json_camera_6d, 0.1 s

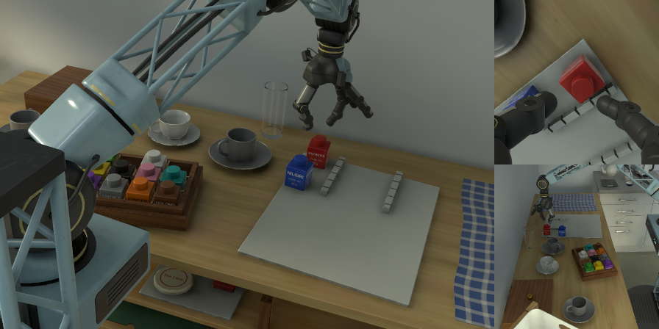R 182 -111 1562, -8 85 52, 89 -18 42, 43, tips 0 -34 175, 30 124 157, 0 32 178, -30 125 157. Base. Camera 849, 7 -85 -53
{"arm": {"position": [0.182, -0.111, 1.562], "rotation": [-0.455, -0.495, 0.740, 0.887, -0.181, 0.424], "gripper": 0.043, "thumb": [0.000, -0.034, 0.175], "index": [0.030, 0.124, 0.157], "middle": [0.000, 0.032, 0.178], "ring": [-0.030, 0.125, 0.157]}, "base": [0.000, 0.000, 0.000]}

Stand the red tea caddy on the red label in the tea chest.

{"arm": {"position": [0.189, -0.111, 1.566], "rotation": [-0.455, -0.495, 0.740, 0.888, -0.191, 0.418], "gripper": 0.043, "thumb": [0.000, -0.033, 0.175], "index": [0.030, 0.124, 0.157], "middle": [0.000, 0.032, 0.178], "ring": [-0.030, 0.126, 0.156]}, "base": [0.000, 0.000, 0.000]}
